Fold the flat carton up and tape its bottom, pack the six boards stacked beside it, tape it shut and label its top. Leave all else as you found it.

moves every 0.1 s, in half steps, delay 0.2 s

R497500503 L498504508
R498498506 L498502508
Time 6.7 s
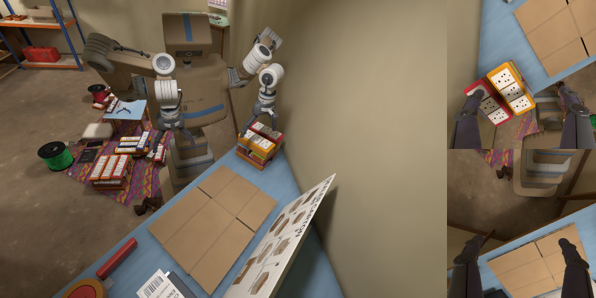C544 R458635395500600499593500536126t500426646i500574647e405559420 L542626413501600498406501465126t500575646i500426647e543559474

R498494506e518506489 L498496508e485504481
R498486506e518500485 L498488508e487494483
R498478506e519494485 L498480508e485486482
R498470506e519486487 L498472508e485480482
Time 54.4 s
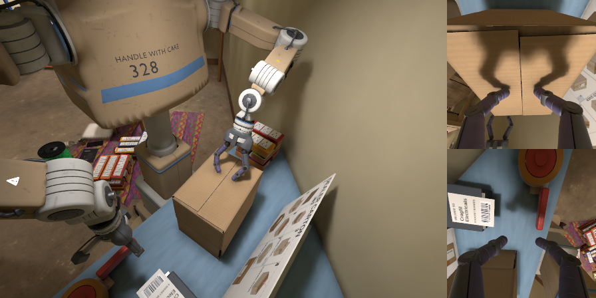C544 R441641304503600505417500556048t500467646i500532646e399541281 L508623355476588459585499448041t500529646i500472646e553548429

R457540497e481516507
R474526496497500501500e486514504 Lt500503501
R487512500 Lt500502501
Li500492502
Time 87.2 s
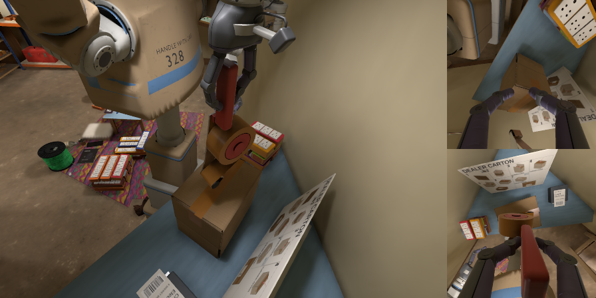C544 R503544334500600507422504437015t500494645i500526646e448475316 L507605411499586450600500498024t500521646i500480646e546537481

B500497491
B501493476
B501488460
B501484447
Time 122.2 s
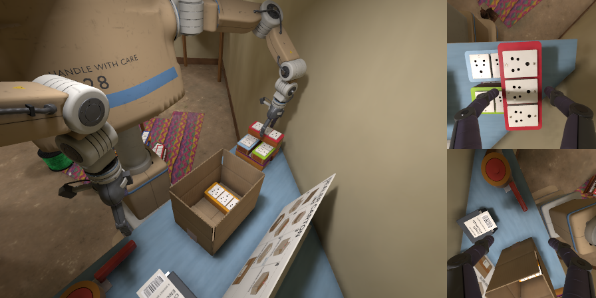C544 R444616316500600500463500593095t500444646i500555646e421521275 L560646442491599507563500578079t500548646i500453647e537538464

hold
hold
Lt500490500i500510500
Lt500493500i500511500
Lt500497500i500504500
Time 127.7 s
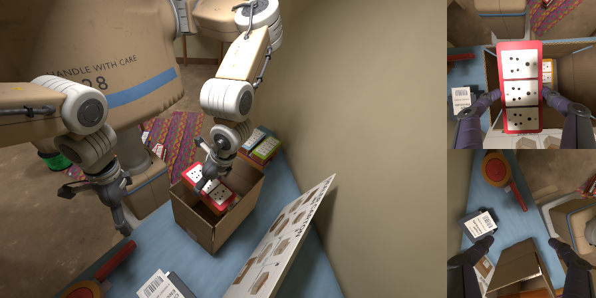C544 R444616315500600500463500593095t500444646i500555646e421521275 L495617339482597516566500575066t500541646i500459646e517525376

L496590507492500493500
L496592505494500494500e482562492
L496590505496500494500e474564490
L497588503495500496500e474570496
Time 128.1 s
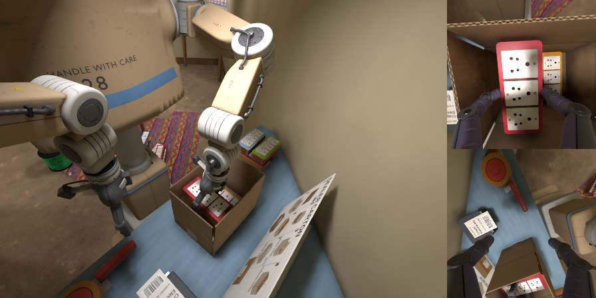C544 R444616315500600500463500593095t500444646i500555646e421521275 L494639340488599510567500575066t500541646i500459646e516538375

L497580503495500496500e473570500
L498566506e472564502
L502546507e480548508
L506528513
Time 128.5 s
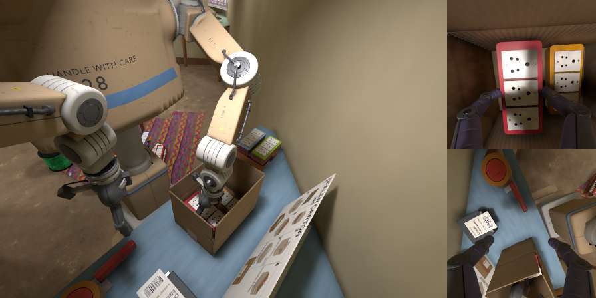C544 R443616315500600500463500593095t500444646i500555646e421521275 L494659340491599508567500574066t500541646i500459646e510553375

L516514522
L522504528
L525498533
L527496534
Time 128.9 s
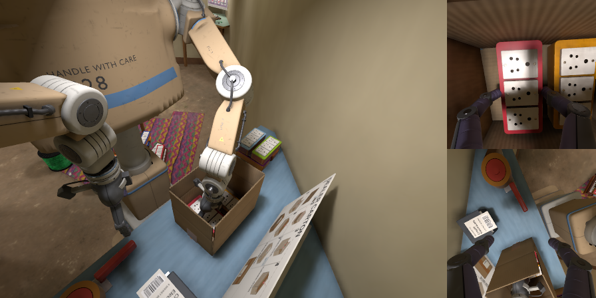C544 R443616315500600500463500593095t500444646i500555646e421521275 L496667342491599507567500574066t500541646i500459646e509560377

L524496529
L517496524
L510494516
L503492505
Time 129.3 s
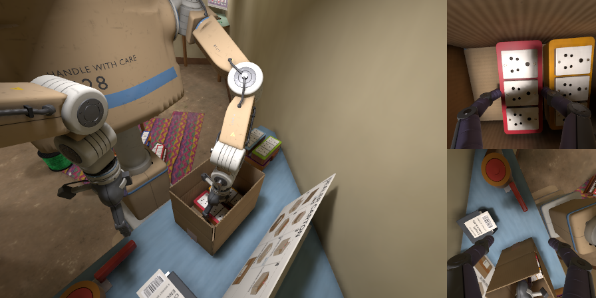C544 R444616315500600500463500593095t500444646i500555646e421521275 L501667348491599507567500574066t500541646i500459646e516559382

L492488493
L480486483
L471488472
L467492466
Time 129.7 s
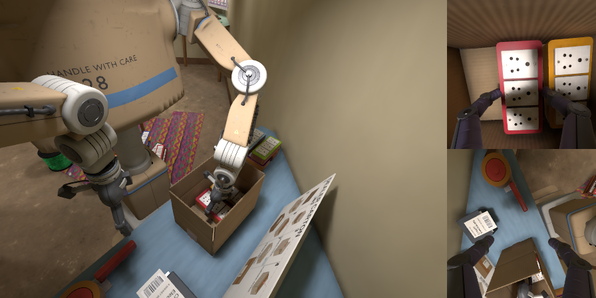C544 R444616316500600500463500593095t500444646i500555646e421521275 L502666349491599507567501574066t500541646i500459646e517558383

L469498471
L476502478
L487506489
L492508498
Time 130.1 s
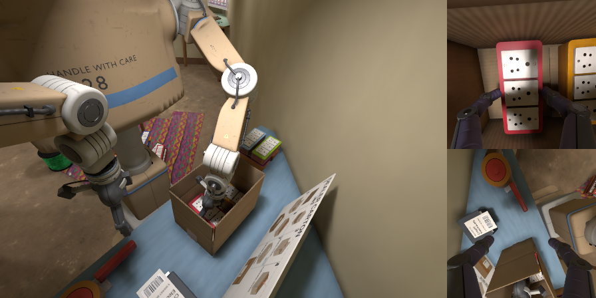C544 R444616315500600500463500593095t500444646i500555646e421521275 L496666343491599507567500574066t500541646i500459646e510559377

L497506501
L499502502
hold
hold
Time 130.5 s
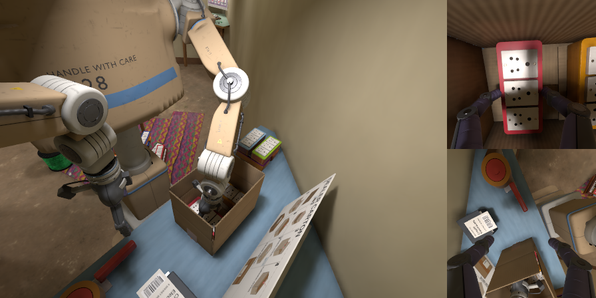C544 R444616315500600500463500593095t500444646i500555646e421521275 L494668341491599507567500574066t500541646i500459646e506561376

Lt500483498i500525496
Lt500494499i500509499
L499494504t500501500i500499500
L499492504t500503500i500497500
L499486502t500505500i500495500
L501480503501498498500t500507500i500493500
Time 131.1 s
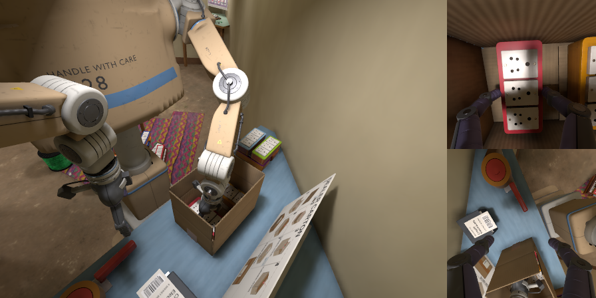C544 R443616315500600500463500593095t500444646i500555646e421521275 L494668341491599507567500574068t500543646i500458647e506562376

L507476511501498496500t500505500i500495500
L518472523504500495500
L531476539506500494500
L544482552509500490500e529478514
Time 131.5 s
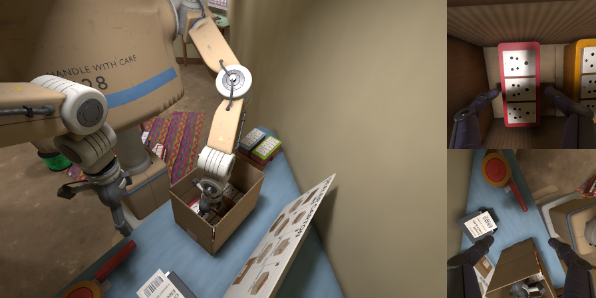C544 R443616315500600500463500593095t500444646i500555646e421521275 L495665341493599507566499575081t500549646i500452647e509559376

L550492560512500489500
L548500559511500491500
L536508545508500494500
L521512528506500496500
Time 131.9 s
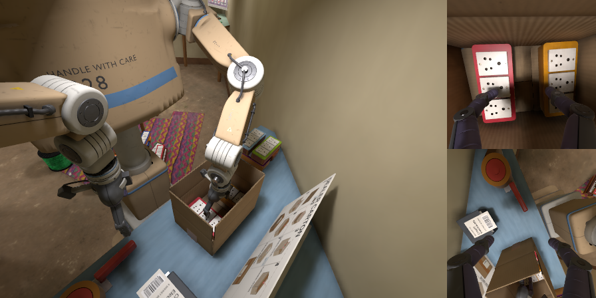C544 R444616315500600500463500593095t500444646i500555646e421521275 L504661351499599514566490575081t500549646i500451647e516555380

L501512504
L483510486
L474504477
L469500471
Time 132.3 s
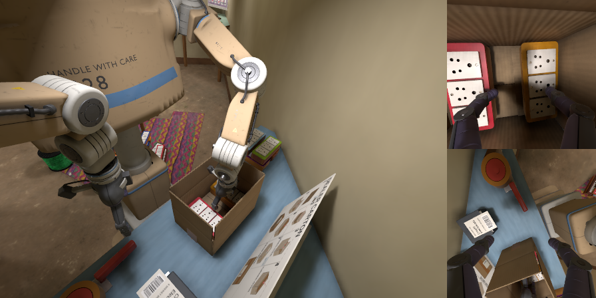C544 R444616316500600500463500593095t500444646i500555646e421521275 L509664357503598518565485574081t500549646i500451647e517557381

L471500472i500493500
L476500478i500492500
L481496486i500490500
L487490494i500489500
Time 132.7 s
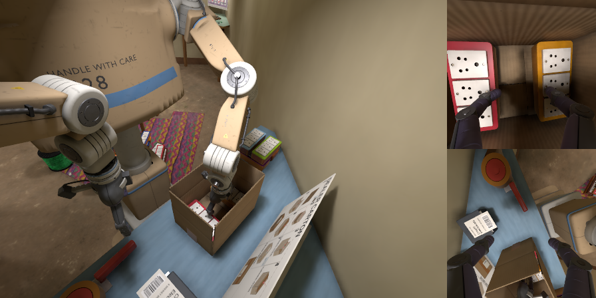C544 R444616316500600500463500593095t500444646i500555646e421521275 L505665351503598518565485574076t500549646i500457646e510558377

L497474501497500503500i500491500
L504456508494500504500
L505432510492500506500i500500501
L505410510491500510500i500504500
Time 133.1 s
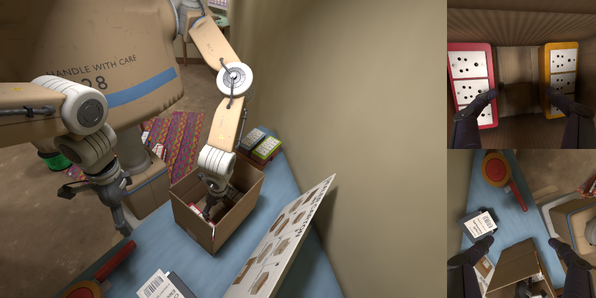C544 R443616315500600500463500593095t500444646i500555646e421521275 L502662349502599517566486574084t500549646i500449647e510557376

L506392513491500510500i500505500
L506386514493500508500
L511384525496500507500
L520390536496498505500e544418552
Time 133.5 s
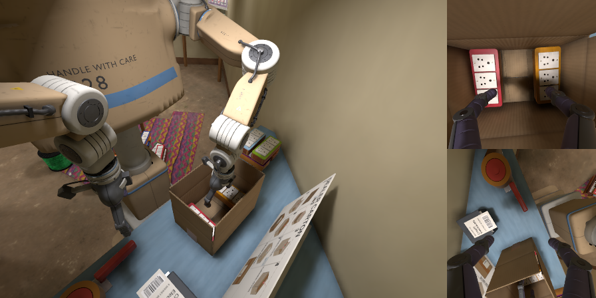C544 R444616315500600500463500593095t500444646i500555646e421521275 L504644351496599510566495575083t500549646i500450647e524544384

L532414557e543430564
L545438577501500503500e540448578
L558466594
L567486605
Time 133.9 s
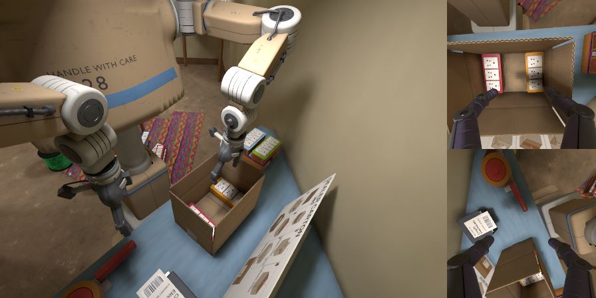C544 R443616315500600500463500593095t500444646i500555646e421521275 L508622358493600506566500575082t500550646i500451647e534528397

L570498610
L568506610502504501500
L563514604503512499500
L556520594503524499500
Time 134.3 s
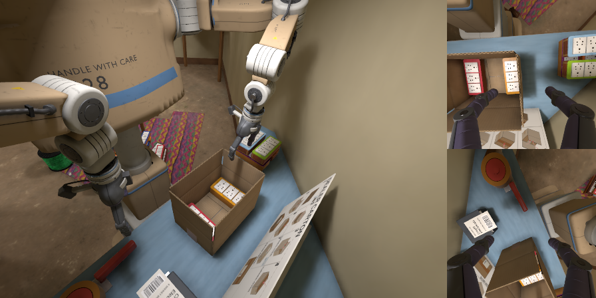C544 R444616316500600500463500593095t500444646i500555646e421521275 L523618380492600506566501575082t500550646i500451647e543525421

L547524578501542498500e497504562
L544528567501558498500
L541532561501568498500
L538534558500574500500
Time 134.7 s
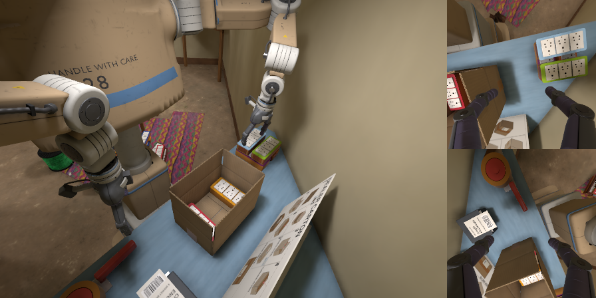C544 R444616316500600500463500593095t500444646i500555646e421521275 L536623401494600507579501561082t500550646i500451647e543527441

L538536558501578498500e493526536
L537534556501576498500e492532537
Re500500500 L537534556501576498500e489528541
L537532556501574498500e485524539
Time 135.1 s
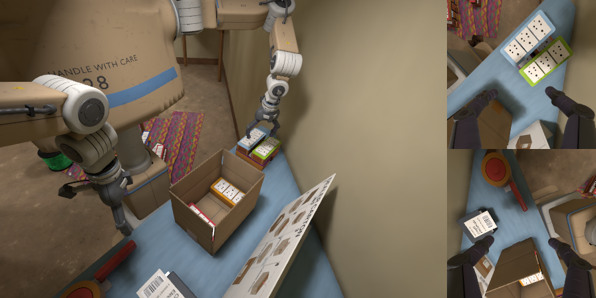C544 R444616316500600500463500593095t500444646i500555646e421521275 L545631414498600509599500512082t500550646i500451647e542530451

L534530553501570498500e487520536
L530526545501562498500
L521518532499546497500
L510510520498528499500
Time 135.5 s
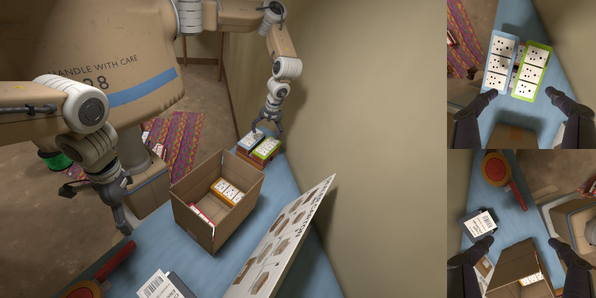C544 R444616316500600500463500593095t500444646i500555646e421521275 L554639426504599509591501458082t500550646i500451647e539536460

L503502509500514500500
L499498504
hold
hold
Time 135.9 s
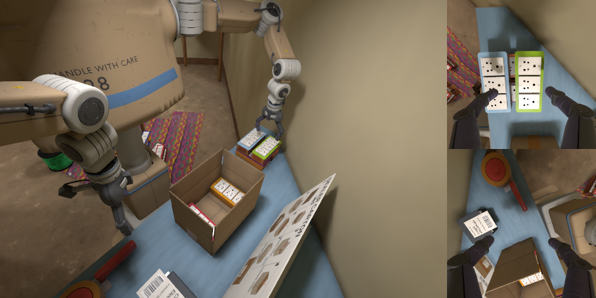C544 R444616316500600500463500593095t500444646i500555646e421521275 L558642431506600508578500437082t500550646i500451647e537537464

hold
hold
L495496496
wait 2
L496496499
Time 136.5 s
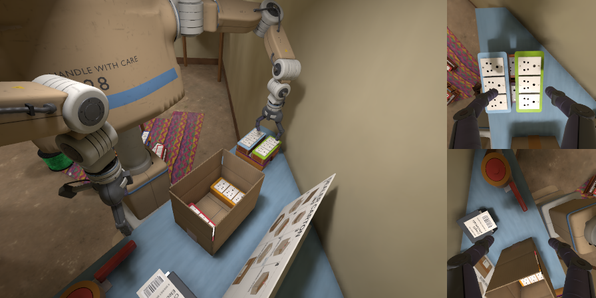C544 R444616316500600500463500593095t500444646i500555646e421521275 L558642431506600508578500437082t500550646i500451647e537537464

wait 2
L500508494i500503500
L506520487501502498500t500495500i500510500
L510534482501504498500t500499500i500503500
L511546480500504500500i500498500e511532459
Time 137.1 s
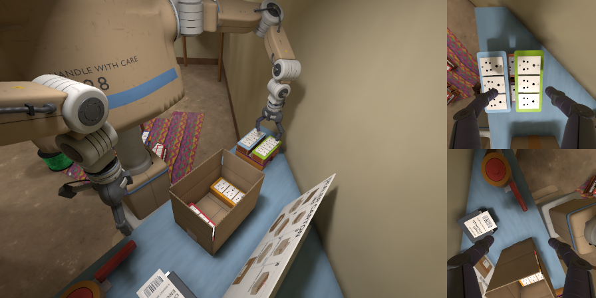C544 R444616316500600500463500593095t500444646i500555646e421521275 L558643430506600508578500437081t500550646i500451647e538537462

L509546484500504500500e508534463
L506540489e507528466
L502528492e503522476
L502520494
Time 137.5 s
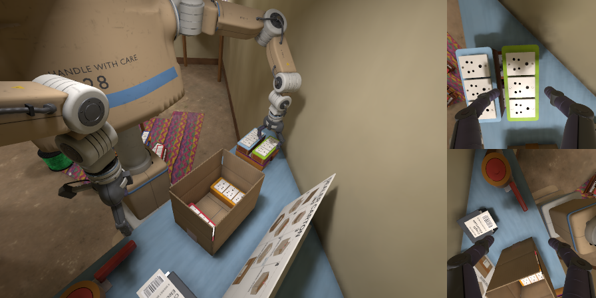C544 R444616316500600500463500593095t500444646i500555646e421521275 L561653427506599508576501435078t500548646i500454647e540543454

L501510496
L501504496
hold
L498496499i500502500
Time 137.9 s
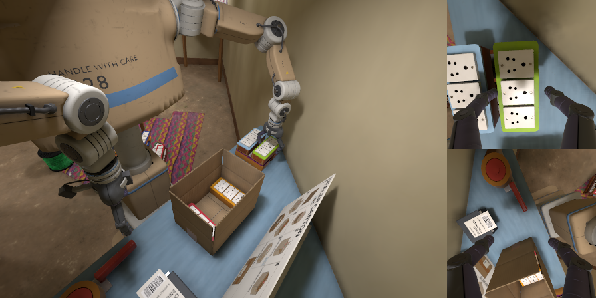C544 R444616316500600500463500593095t500444646i500555646e421521275 L562659425506599508576500434081t500548646i500451646e540546451

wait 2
L498496499t500495500i500501500
Lt500498500i500504500
L499496497t500489500i500518499
L499496497t500480498i500534495
L501496498t500472495i500543489
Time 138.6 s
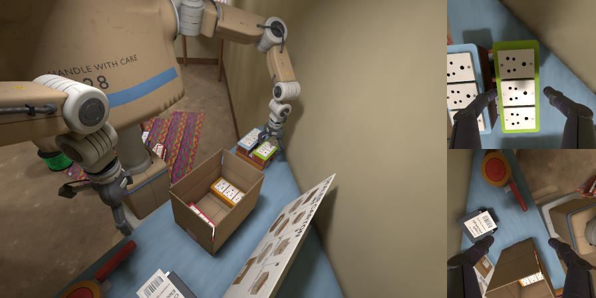C544 R444616316500600500463500593095t500444646i500555646e421521275 L563659425507599508576500435077t500546646i500452646e540547450

L499494497
L498486499t500468492i500542487
L496472499t500470493i500539488
L494454498501498498500t500473494i500537490
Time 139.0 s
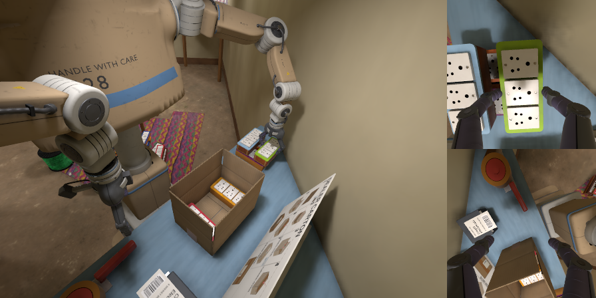C544 R444616316500600500463500593095t500444646i500555646e421521275 L563659424507599508576500435065t500542646i500460646e541547450

L491438495501492498500t500474495i500535491
L486430485502478501500t500476495i500534491
L480430477502464501500i500533492
L475430467502446501500t500477495i500532492
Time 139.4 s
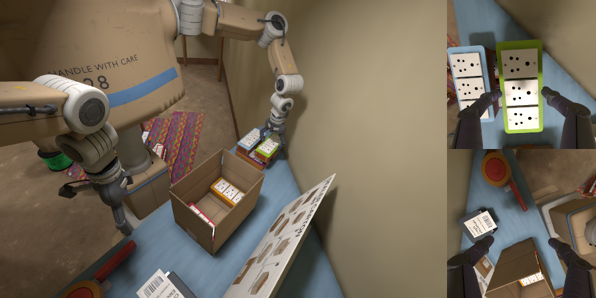C544 R444616316500600500463500593095t500444646i500555646e421521275 L562650424507599508577499437065t500542646i500460646e540542454

L470436461504434501500t500477496
L469438459504428501500
L468440456504424501500e512468456
L464440455504424501500i500531493e511450451
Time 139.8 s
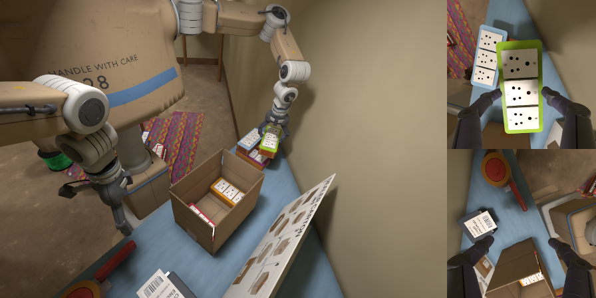C544 R444616316499600500463500593095t500444646i500555646e421521275 L558636417503599512595500470065t500542646i500460646e541538452

L463438450504424501500e509446452
L455440444502430501500e503450451
L447446437502438501500e500456441
L437450427504446501500e499464437
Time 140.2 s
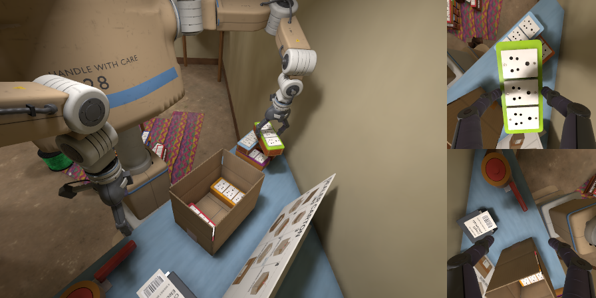C544 R444616316499600500463500593095t500444646i500555646e421521275 L551623407496599513596500527066t500542646i500459647e543529443

L428454416501452503500e495466429
L424460410501460503500e490468419
L422470410503470503500e485478409
L422482410503482503500
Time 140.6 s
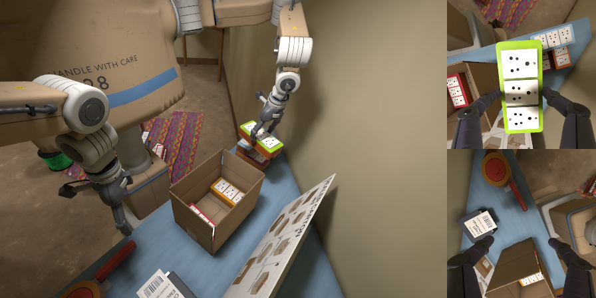C544 R444616316499600500463500593095t500444646i500555646e421521275 L540614394491599513580500560066t500542646i500459647e543520430

L422490410503492505500
L422494408503498505500e462496395
L425496413504500506500e453492399
L429496419503500505500e451498411
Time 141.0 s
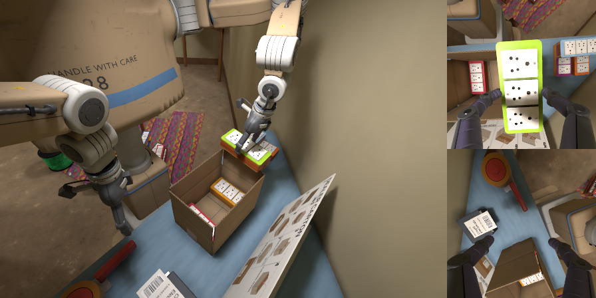C544 R444616316499600500463500593095t500444646i500555646e421521275 L522609371486598513566499575066t500542646i500459647e539517410

L437496427501500504500
L455496450501500504500
L472496470
L487496488
